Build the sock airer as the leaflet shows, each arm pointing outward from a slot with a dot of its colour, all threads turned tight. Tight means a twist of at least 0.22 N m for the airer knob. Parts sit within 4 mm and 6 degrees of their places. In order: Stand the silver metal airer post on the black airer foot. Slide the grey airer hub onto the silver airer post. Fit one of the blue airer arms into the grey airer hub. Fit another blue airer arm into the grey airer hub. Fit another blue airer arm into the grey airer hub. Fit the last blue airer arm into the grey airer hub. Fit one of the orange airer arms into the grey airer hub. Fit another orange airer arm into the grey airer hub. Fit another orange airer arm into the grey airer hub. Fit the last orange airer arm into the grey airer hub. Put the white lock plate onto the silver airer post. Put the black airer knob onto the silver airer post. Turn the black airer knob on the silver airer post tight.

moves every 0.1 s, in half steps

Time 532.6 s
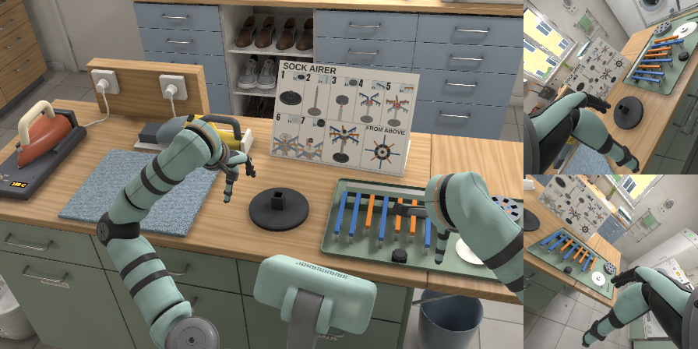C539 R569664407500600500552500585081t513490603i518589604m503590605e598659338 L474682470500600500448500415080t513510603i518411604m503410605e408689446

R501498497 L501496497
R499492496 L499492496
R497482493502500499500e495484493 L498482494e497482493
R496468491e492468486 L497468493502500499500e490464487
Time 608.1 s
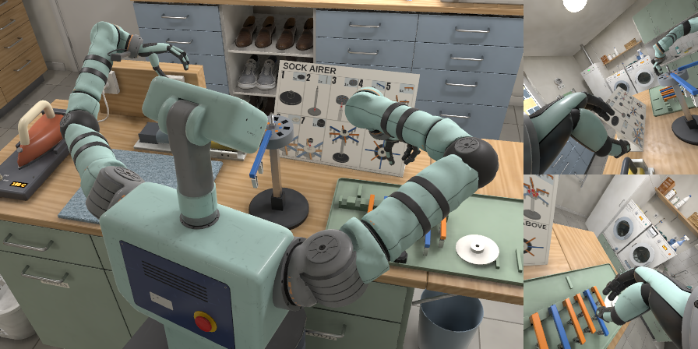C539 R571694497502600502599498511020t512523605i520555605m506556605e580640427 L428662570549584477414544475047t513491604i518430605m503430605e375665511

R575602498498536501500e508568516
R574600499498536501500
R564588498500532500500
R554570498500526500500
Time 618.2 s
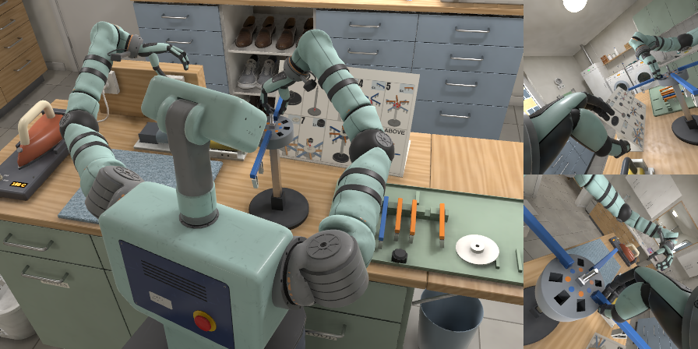C539 R496670527501600508402500520011t512528604i520551605m505551605e544656460 L428662570549584477414544475047t513491604i518430605m503430605e375665511

R502490496t500498500i500502500m500502500
R504474492500504500500t500497500i500504500m500504500
R510460486500510500500t500497500i500503500
R525460476500524500500t500497500
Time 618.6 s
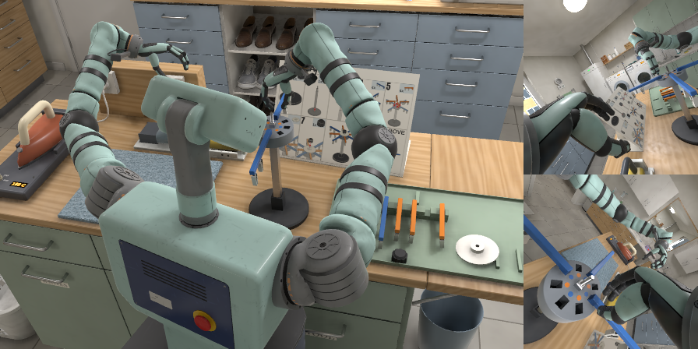C539 R498665526502600507404500526017t512525604i520554605m505554605e545653460 L427662570549584477414544475047t513491604i518430605m503430605e375665511

R539464464500540500500m500501500
R548474456498550501500m500501500
R553484453499554503500
R553494457498556501500i500501500
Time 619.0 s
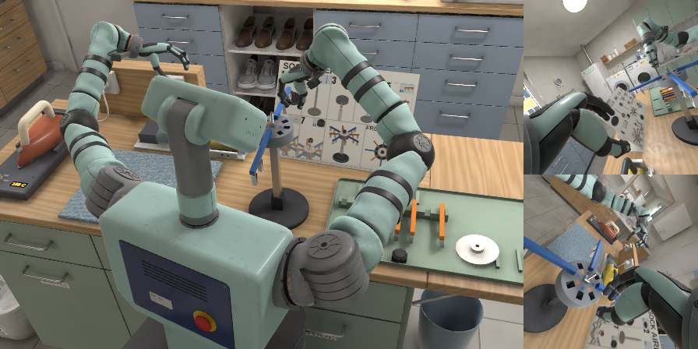C539 R508660517504600507421499561019t512523604i520555605m505555605e561651451 L428662570549584477414544475047t513491604i518430605m503430605e375665511

R549502462498556501500
R545510467498556501500
R546516472497556502500t501500500
R545524477497554502500e532500464
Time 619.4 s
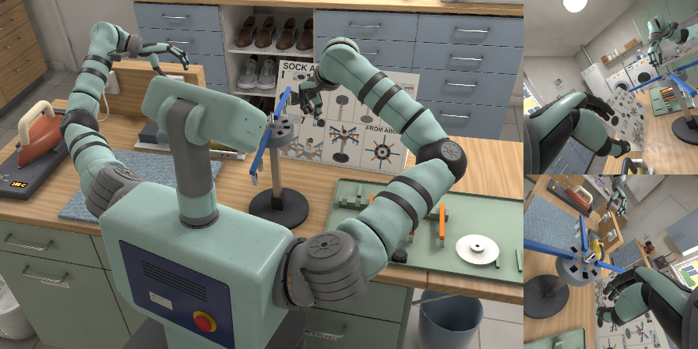C539 R519664511505600503453500588020t512523604i520556605m505555605e572649440 L427662570549584477414544475047t513491604i518430605m503430605e375665511

R544530480498554501500
R544534483498556501500
R543536486499556503500
R542538487501556502500
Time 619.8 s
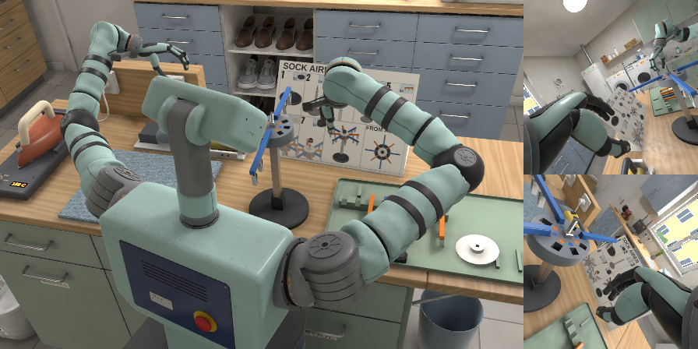C539 R528672508504600501494500600020t513523604i520556605m505555605e578648433 L428662570549584477414544475047t513491604i518430605m503430605e375665511

R542542487500556500500
R541544489500556500500
R539546491500556500500
R540548492501556502500
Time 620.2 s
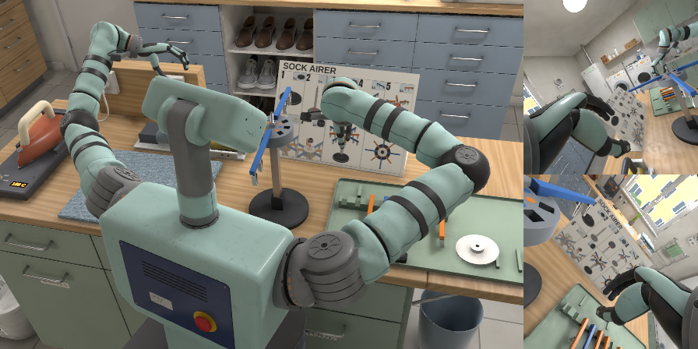C539 R537683507504600499536499593020t513523604i520556605m505555605e579646431 L428662570549584477414544475047t513491604i518430605m503430605e375665511

R540550492501556502500
R539550493500556500500
R540552495500556500500
R540552495501558502500
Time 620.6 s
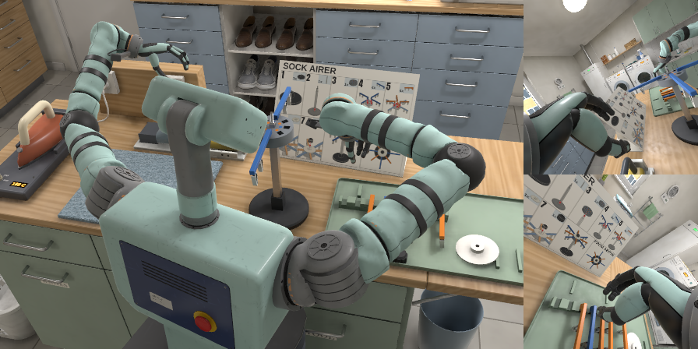C539 R546695506502600498572500569020t513523604i520556605m505555605e578646433 L428662570549584477414544475047t513491604i518430605m503430605e375665511

R538554496501558502500
R540554495500556500500
R540552495502556499500e485518524
R540552495502556499500
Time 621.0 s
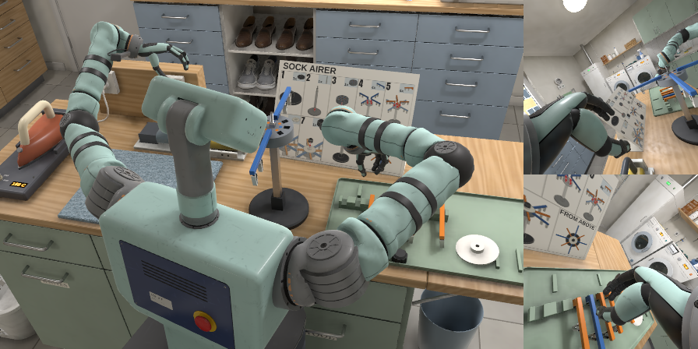C539 R555708506500600498595500532020t513523604i520556605m505555605e575648437 L428662570549584477414544475047t513491604i518430605m503430605e375665511

R537554494502556499500
R537552494503554501500
R535548496503550501500
R530540494502542499500
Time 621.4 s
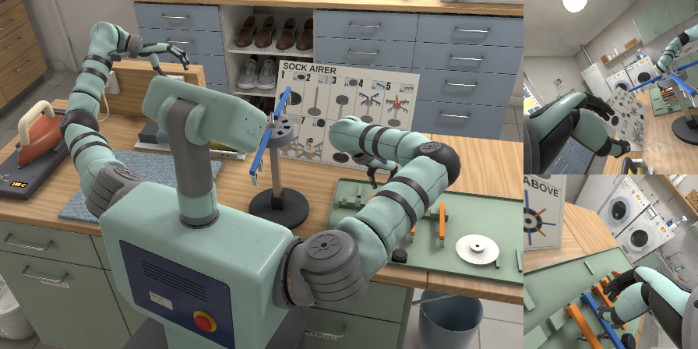C539 R563719506500600499600500493020t513523604i520556605m505555605e571652442 L428662570549584477414543475047t513491604i518430605m503430605e375665511

R523532494502534499500e473490525
R517524496500526500500e466472528
R514514496500520500500e473480521
R508504497502510499500e485490510
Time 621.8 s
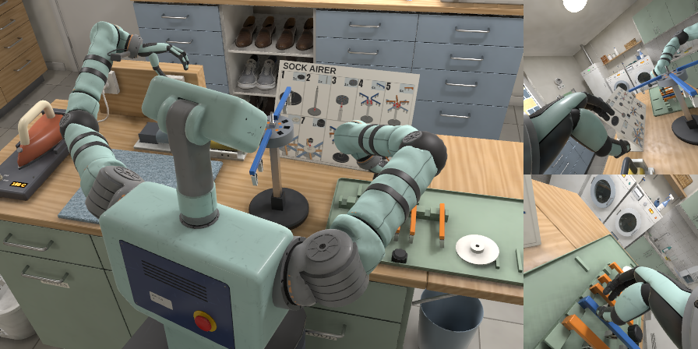C539 R566725505500600500597500475020t513523604i520556605m505555605e565649447 L427662570549584477414544475047t513491604i518430605m503430605e375665511

hold
R502496496500500500500
hold
hold
hold
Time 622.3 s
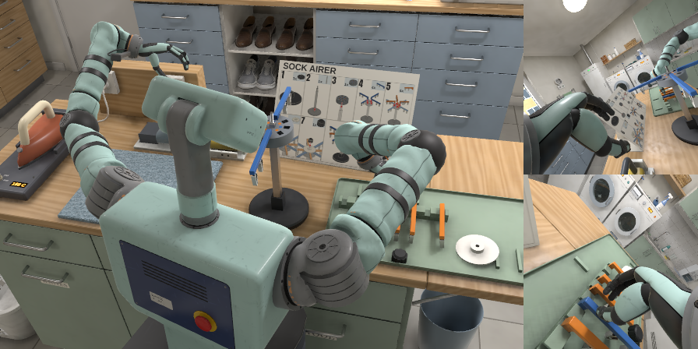C539 R566725505500600500597500474020t513523604i520556605m505555605e565648447 L428662570549584477414544475047t513491604i518430605m503430605e375665511

hold
hold
hold
R499514496
R499530496
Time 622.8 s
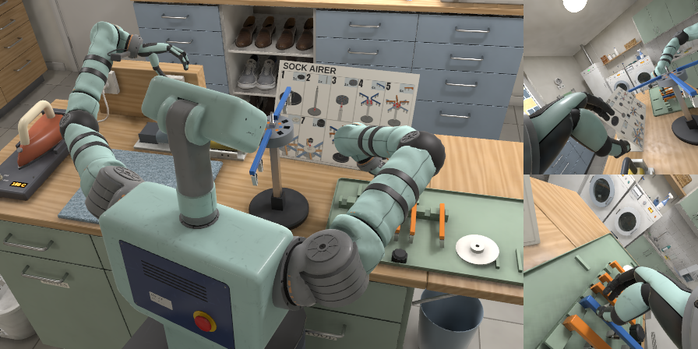C539 R566727505500600500597500474020t513523604i520556605m505555605e565649448 L428662570549584477414544475047t513491604i518430605m503430605e375665511

R499534496
R501530497
R501516497
hold
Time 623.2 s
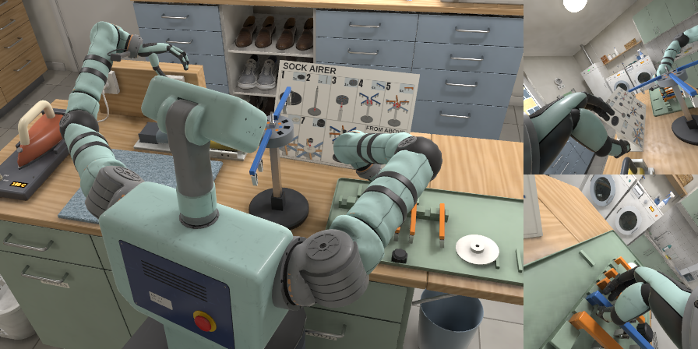C539 R566732505500600500597499474019t513523604i520556605m505554604e564653449 L427662570549584477414544475047t513491604i518430605m503430605e375665511

Rm500501501
Rm500501501
R501498497
R501498497
Rt500504500i500497500m500495500
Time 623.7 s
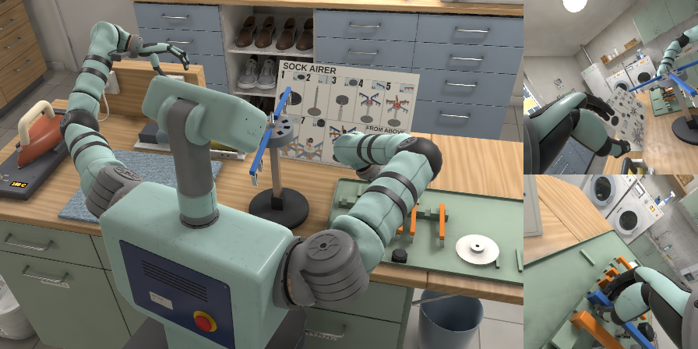C539 R566733505500600500597500474019t513523604i520556605m505555605e564654449 L428662570549584477414544475047t513491604i518430605m503430605e375665511

hold
Rt500504500i500496500m500495500
Rt500504500i500496500m500497500
Ri500496500
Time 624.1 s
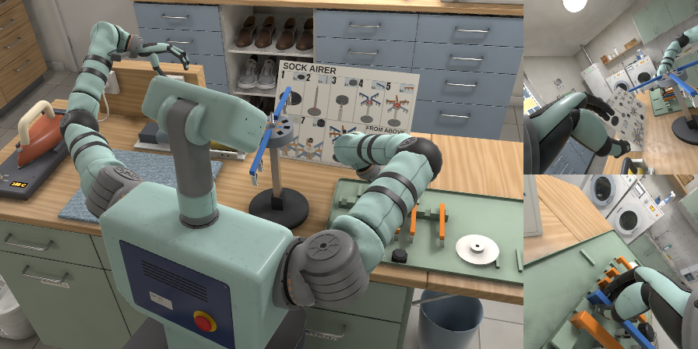C539 R566733505500600500597500474011t513527604i520551605m505550606e564654449 L428662570549584477414544475047t513491604i518430605m503430605e375665511

Rt499500500i500501500
Rt501512496i499496499m499493497
Rt502523490i498491496m499488494
R501488497t503527487i498488495m499486492
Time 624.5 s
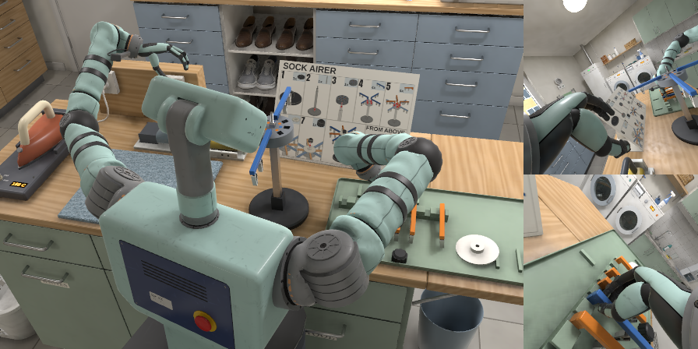C539 R566733505500600500597500474007t513530604i520550605m505549605e564654449 L428662570549584477414544475047t513491604i518430605m503430605e375665511

R501472497t503524488
R501452497t503525488i498488495m499485492
R499434496t503524489m499486493
R498414497500498500500i498488496
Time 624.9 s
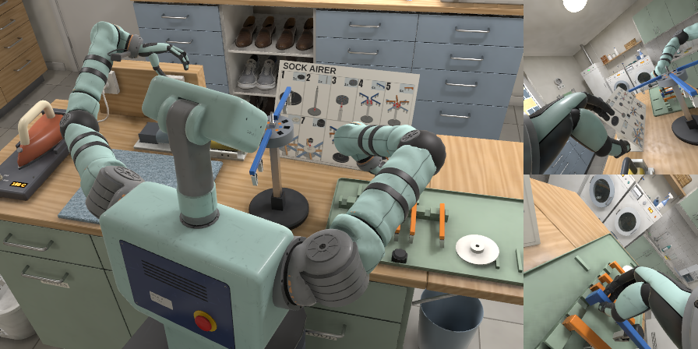C539 R566723505500600500597500475006t513530604i520550604m504548605e565647447 L428662570549584477414544475047t513491604i518430605m503430605e375665511

R496394498500494500500t502522490i498489496m500487494
R480390499498482501500m503489494
R460398501497464499500t500521491m503490495
R447406504497452499500t500520492i499490496m502490495
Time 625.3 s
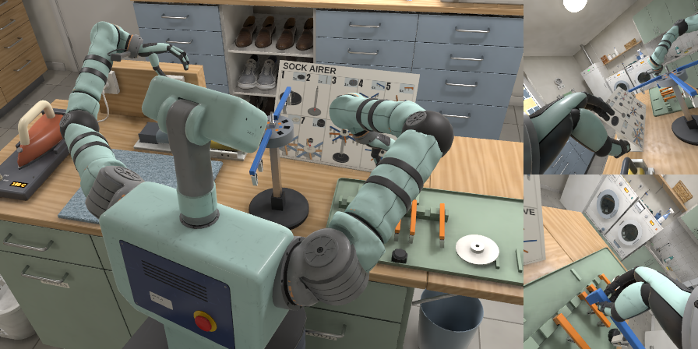C539 R561701506500600500599500490006t514530604i519550605m504548605e564633442 L428662570549584477414544475047t513491604i518430605m503430605e375665511

R443410504497448499500t500519492m501491495
R443412504496446498500t499518493i499491497
R443414504496446498500t499517493i499493497m500491495
R440416504497448499500t499516494m499491496
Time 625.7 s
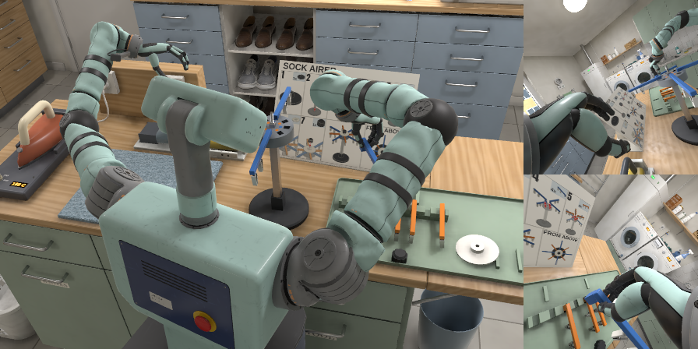C539 R548682507503600498595498530007t514530604i520549605m506548605e564625437 L428662570549584477414544475047t513491604i518430605m503430605e375665511

R437418503497448499500i499494498
R436422504499448498500
R433430504499446498500
R428438504499446498500e492502510
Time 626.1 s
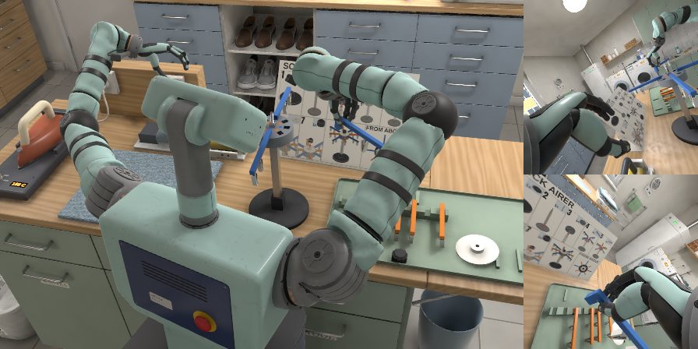C539 R534665508505600498576497565007t513530604i520550605m506549606e562620435 L428662570549584477414544475047t513491604i518430605m503430605e375665511

R422446506499446498500
R418458507499448498500
R411474507499450498500
R416492508499456498500
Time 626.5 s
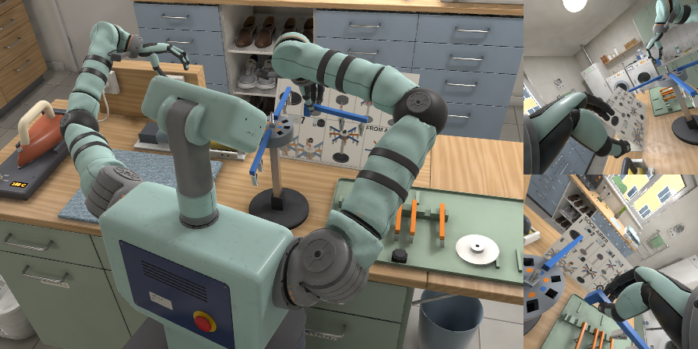C539 R515656510508600499544497590007t513530604i520550605m506549606e558621440 L428662570549584477414543475047t513491604i518430605m503430605e375665511

R431514505500464500500
R456526503501476502500
R482528498501488502500
R497520495
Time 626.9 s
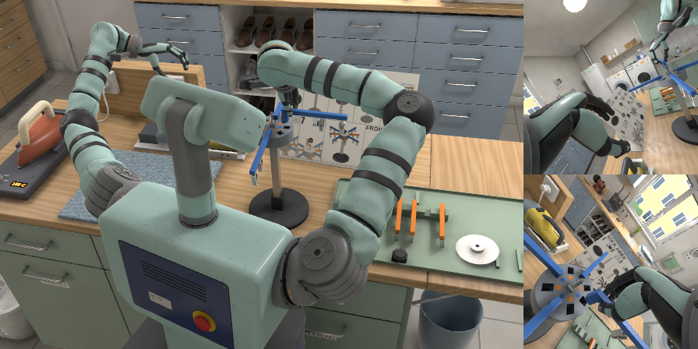C539 R505661512509600501525497597007t513530604i520549605m506549606e556625444 L427662570549584477414544475047t513491604i518430605m503430605e375665511

hold
hold
R501498497
hold
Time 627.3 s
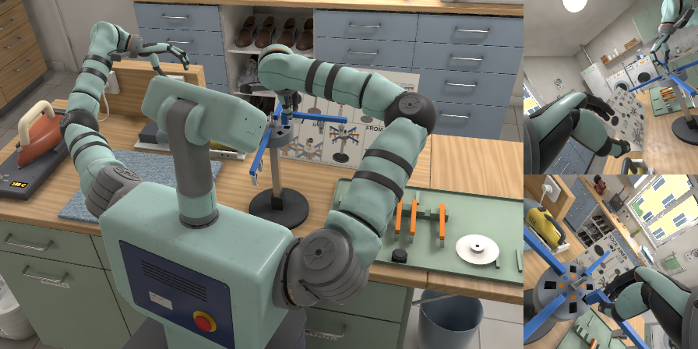C539 R505662512508600501525497597007t513530604i520549605m506549606e556626444 L428662570549584477414544475047t513491604i518430605m503430605e375665511

hold
hold
hold
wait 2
R500502500501498494500i498493498m499490495
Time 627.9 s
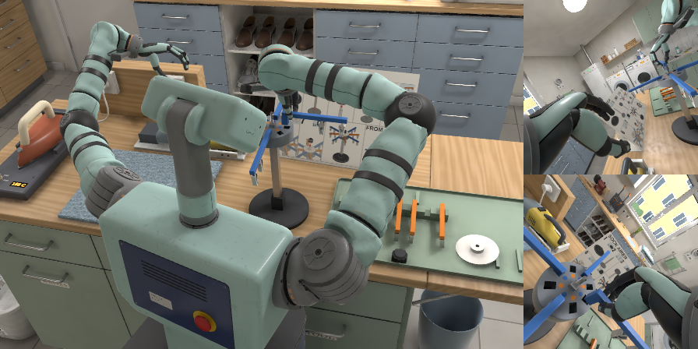C539 R505662512508600501525497597007t513530604i520549605m506549606e556626444 L428662570549584477414544475047t513491604i518430605m503430605e375665511

R501508502500496493500
R504510502500496493500
R503510501
R502510499
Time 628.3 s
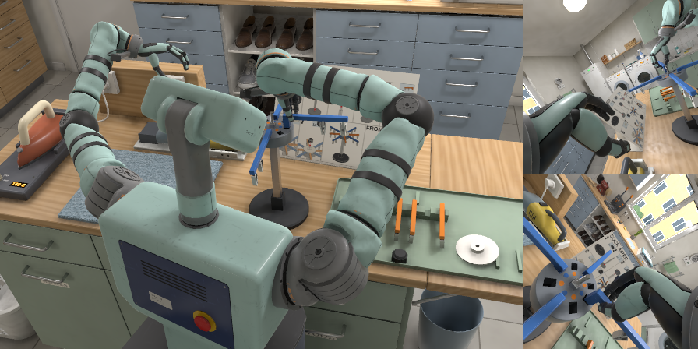C539 R505665513513599501523496597007t513530604i519549605m505549605e556627446 L428662570549584477414544475047t513491604i518430605m503430605e375665511

R502510496
R501514494
R502518496
R502518496
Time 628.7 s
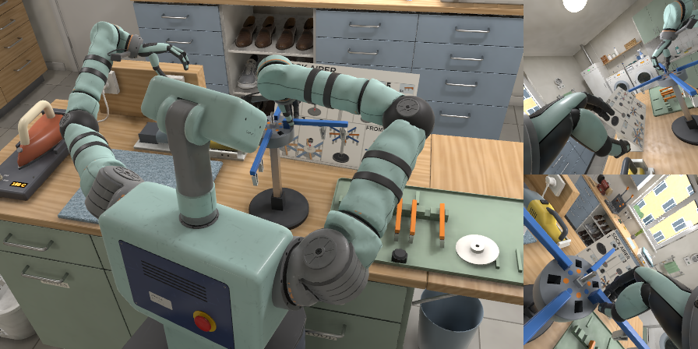C539 R506669513513599501523496597007t513530604i519549605m505549605e556629446 L428662570549584477414544475047t513491604i518430605m503430605e375665511

R501516497
R501508497
hold
hold
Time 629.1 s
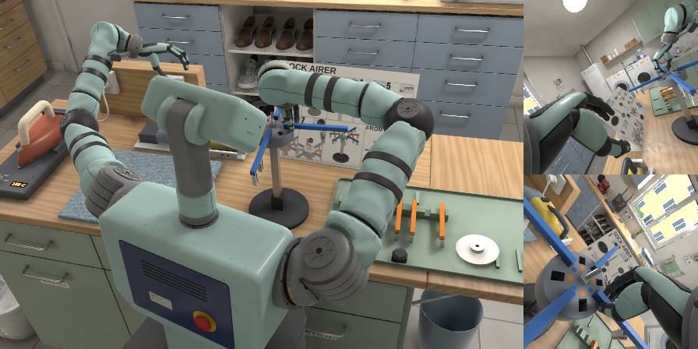C539 R506671513513599501523496597007t513530604i519549605m505549605e557630447 L428662570549584477414544475047t513491604i518430605m503430605e375665511

Rt500515495
hold
Rt500509497i500496499m500494497
Rt500502500i500499500m500499500
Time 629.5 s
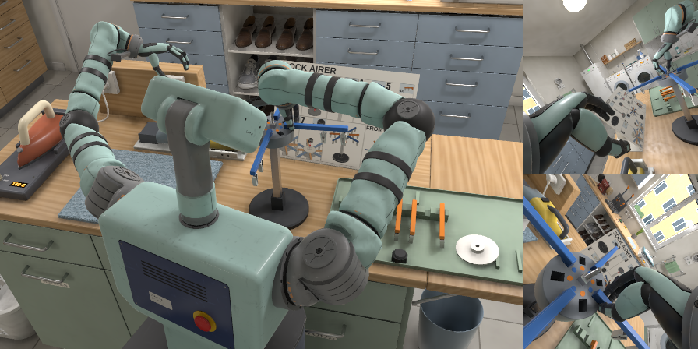C539 R506671513513599501523496597008t513529604i520549605m506549606e557630447 L428662570549584477414544475047t513491604i518430605m503430605e375665511

R501496497t500499500i500501500m500501500
Rt500499500i500502500m500501500
Rt500499500i500503500m500502500
R501494494t500498500i500503500m500503500
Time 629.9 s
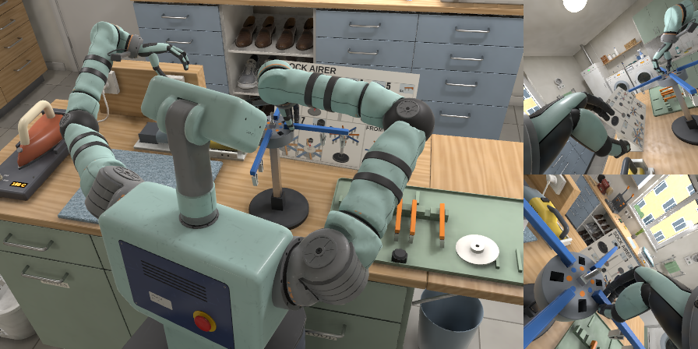C539 R506671513513599501523496597012t512527604i520552605m506551606e557630447 L428662570549584477414544475047t513491604i518430605m503430605e375665511

R501486494t500496500i500503500m500504500e501506502
R501470497m500504500e496496501
R508454497500502500500m500503499
R524434496502508499500i500501500
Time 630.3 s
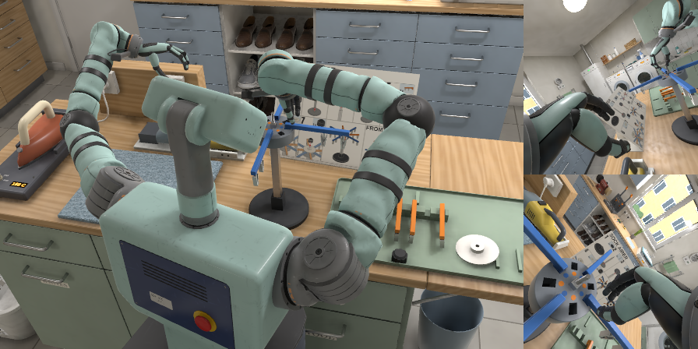C539 R507664513513599501524496597019t512524604i520554605m506555605e556628446 L428662570549584477414544475047t513491604i518430605m503430605e375665511

R550438493500518500500
R587460493499530503500i500501500
R614484494502538503500
R625498493502542503500
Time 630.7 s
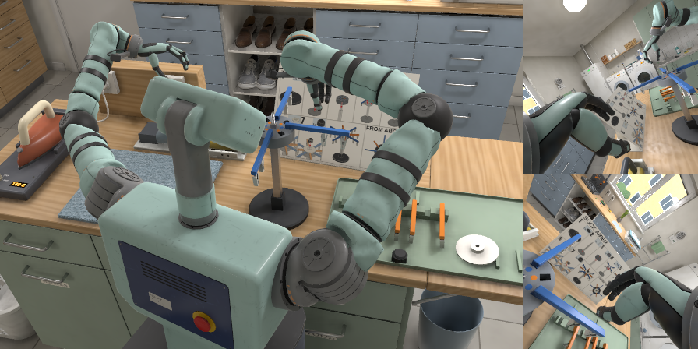C539 R527657512511599499547496588020t512524604i520555605m506556605e561623438 L428662570549584477414544475047t513491604i518430605m503430605e375665511

R624506492501542502500
R620512492501544502500
R616522490502548503500e528518481
R611538486502550503500e528524484
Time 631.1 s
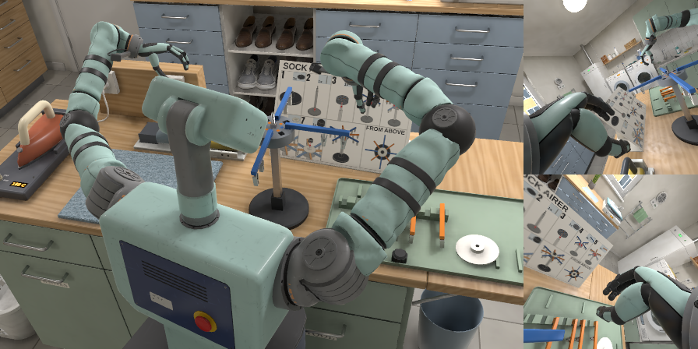C539 R553661511507600497574497567020t512524604i520555605m506556605e569625432 L427662570549584477414544475047t513491604i518430605m503430605e375665511

R604558483501552502500e522526493
R592576482503552501500
R578588479504552502500
R563598479504550502500
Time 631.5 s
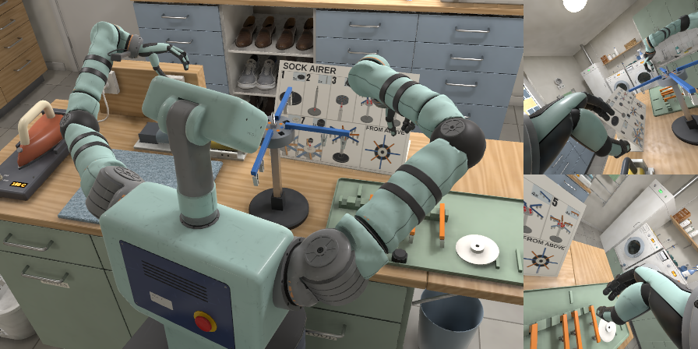C539 R572679508503600496594498533020t512524604i520555605m506556605e574631430 L428662570549584477414544475047t513491604i518430605m503430605e375665511

R550604478503548501500
R540610478503546501500
R533612478506544501500
R526610478506542501500
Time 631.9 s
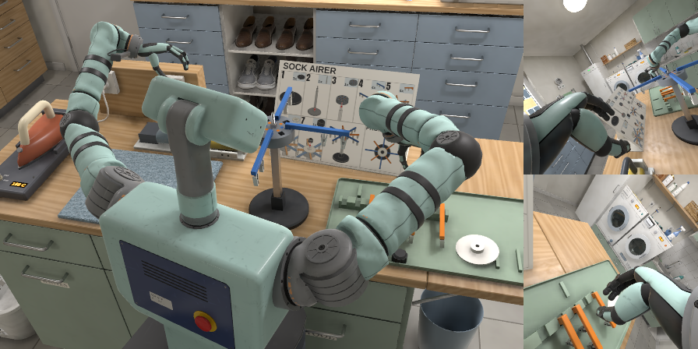C539 R580704504501600499600499499020t512524604i520555605m506556605e575640433 L428662570549584477414544475047t513491604i518430605m503430605e375665511

R522600478503538501500
R518584481503532501500
R514564486503524501500
R508544490502516499500
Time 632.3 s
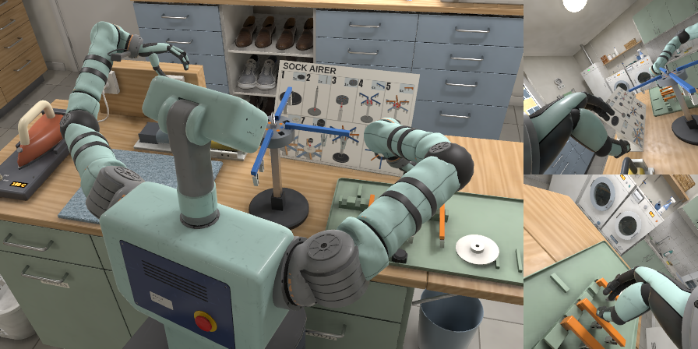C539 R584722501500600500597500477020t512524604i520555605m506556605e575650438 L428662570549584477414543475047t513491604i518430605m503430605e375665511

R506526491502510499500
hold
hold
hold
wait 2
